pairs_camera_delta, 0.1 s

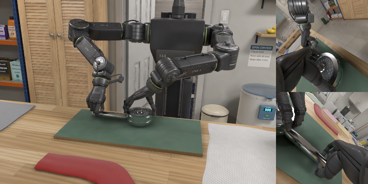R -153 93 1011, -2 94 33, -21 32 -92, 12, tips 14 22 91, 15 54 92, 6 38 53, -9 36 47, -18 35 43. L 11 76 970, -1 94 33, 95 12 -30, 81, tips 13 13 101, 18 -98 99, 3 -98 99, -11 -94 99, -23 -87 86. Camera 446, 2 -94 -33

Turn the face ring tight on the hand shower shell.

R: position x=+0 y=+1 z=+0 grip=-12 thumb thumb_x=+2 thumb_y=+16 thumb_z=-8 index index_x=+3 index_y=-18 index_z=-11 middle middle_x=+0 middle_y=+0 middle_z=+0 ring ring_x=+0 ring_y=+0 ring_z=+0 little little_x=+0 little_y=+0 little_z=+0 | L: position x=-2 y=-2 z=+1 rotation rx=+0.6 ry=-25.8 rz=-9.0 thumb thumb_x=-2 thumb_y=+3 thumb_z=-1 index index_x=+0 index_y=-2 index_z=-1 middle middle_x=+0 middle_y=-3 middle_z=-2 ring ring_x=+0 ring_y=-3 ring_z=-2 little little_x=+0 little_y=-3 little_z=-2
